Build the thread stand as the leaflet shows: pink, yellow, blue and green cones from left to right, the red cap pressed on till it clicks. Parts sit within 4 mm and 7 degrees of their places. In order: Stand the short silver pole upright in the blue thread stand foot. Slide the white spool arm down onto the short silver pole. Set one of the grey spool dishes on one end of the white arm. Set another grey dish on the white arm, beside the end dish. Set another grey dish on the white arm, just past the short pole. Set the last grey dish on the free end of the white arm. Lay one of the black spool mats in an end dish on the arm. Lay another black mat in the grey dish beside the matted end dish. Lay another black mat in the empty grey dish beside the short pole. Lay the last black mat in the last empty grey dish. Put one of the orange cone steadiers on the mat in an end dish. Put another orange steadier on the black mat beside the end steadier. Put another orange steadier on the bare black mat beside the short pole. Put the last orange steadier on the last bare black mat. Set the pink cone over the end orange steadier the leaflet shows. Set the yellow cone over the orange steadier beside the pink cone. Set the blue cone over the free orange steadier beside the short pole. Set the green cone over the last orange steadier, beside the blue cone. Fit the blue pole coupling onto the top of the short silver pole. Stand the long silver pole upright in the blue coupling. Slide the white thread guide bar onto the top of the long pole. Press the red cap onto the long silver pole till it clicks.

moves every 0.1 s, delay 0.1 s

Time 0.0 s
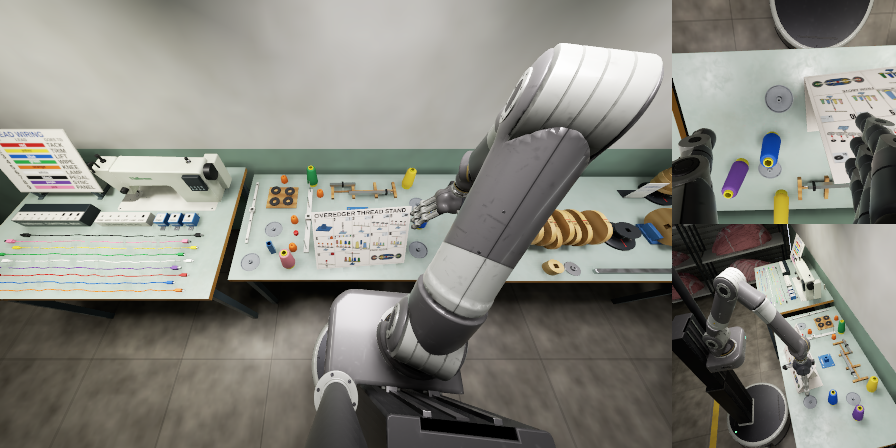C559 R599682363500600500400500510152t500408676i530590678m500590678r470590678e564537311

hold
R500494500
R500486500
R495482495
R487484489
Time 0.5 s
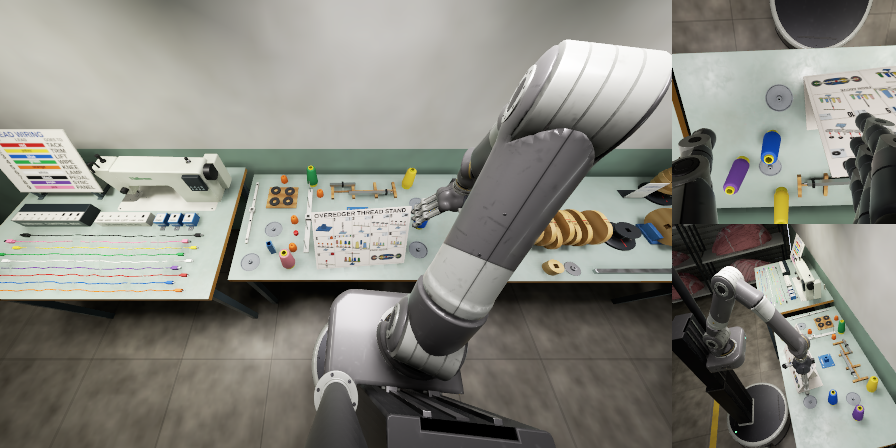C559 R598677362500600500400500510152t500408676i530590678m500590678r470590678e562534307

R482493485
R480504483
R486514488
R496521497
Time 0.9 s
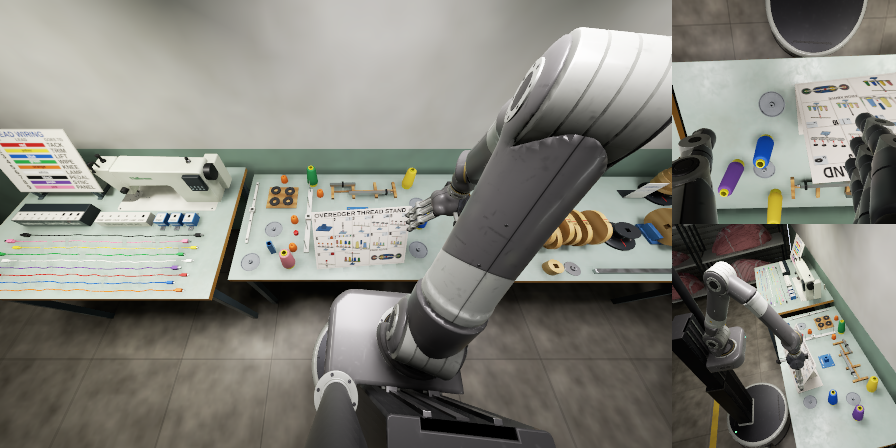C559 R591678357500600500400500510152t500408676i530590678m500590678r470590678e559532304

R506520505
R515513513
R518499515
R516485513
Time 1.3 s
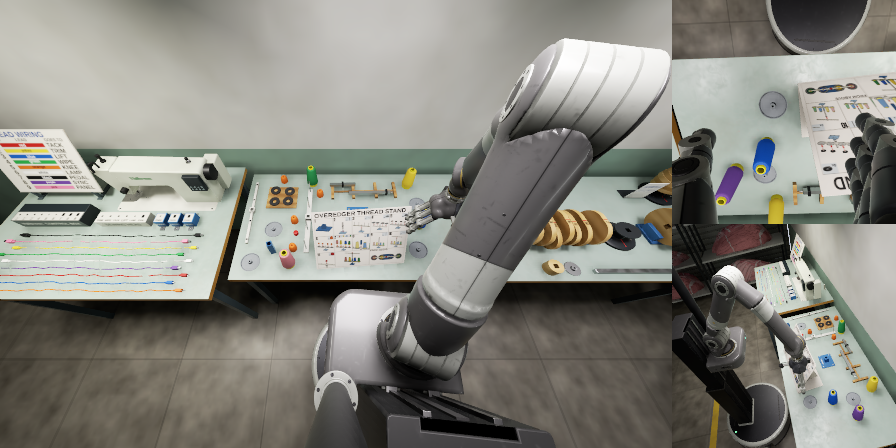C559 R595683360500600500400500510152t500408676i530590678m500590678r470590678e563536309

R511478509
R505479504
R502486502
R501494501
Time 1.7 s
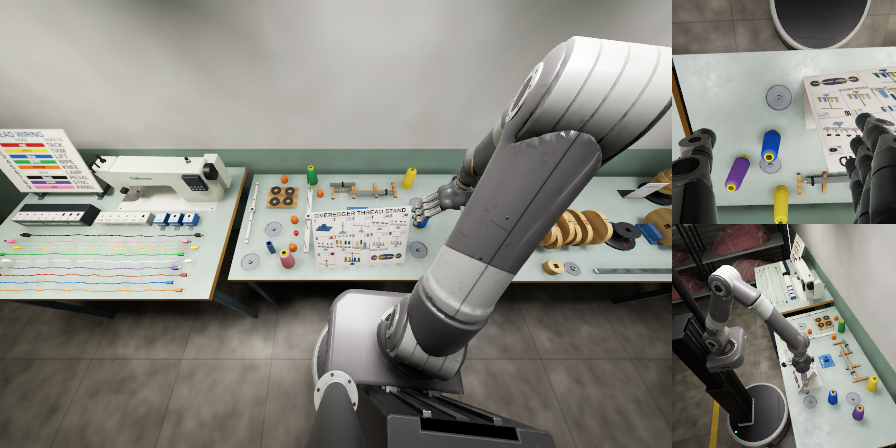C559 R599675363500600500400500510152t500408676i530590678m500590678r470590678e562534306

R500499500
hold
hold
B504500502
B513500509
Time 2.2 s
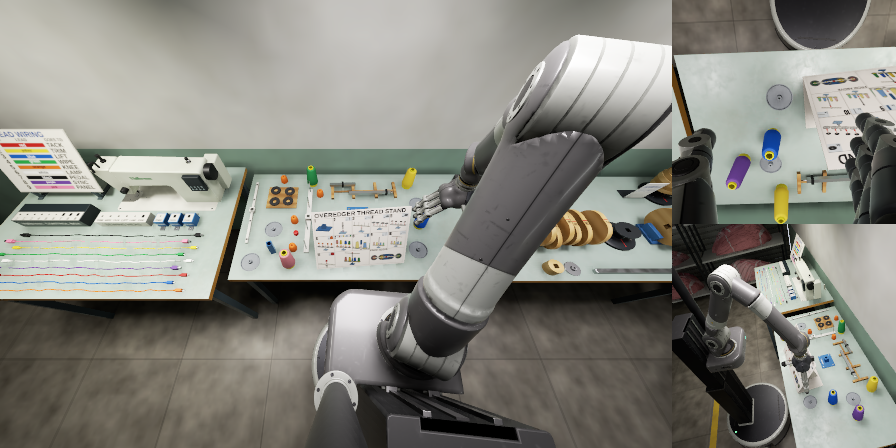C559 R599675363500600500400500510152t500408676i530590678m500590678r470590678e562534307

B525500518
B538501526
R499501503 B548501532
B555502536
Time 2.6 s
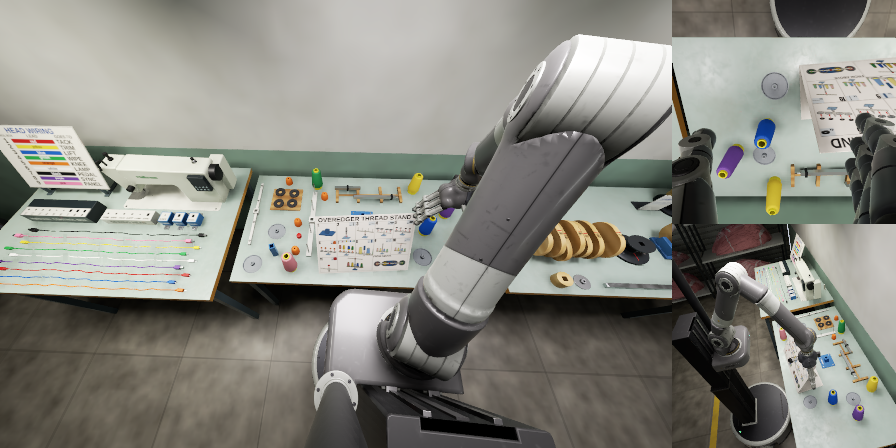C559 R599675363500600500400500510152t500408676i530590678m500590678r470590678e562534310

B560502541
B563502542
B562502541
B559502540
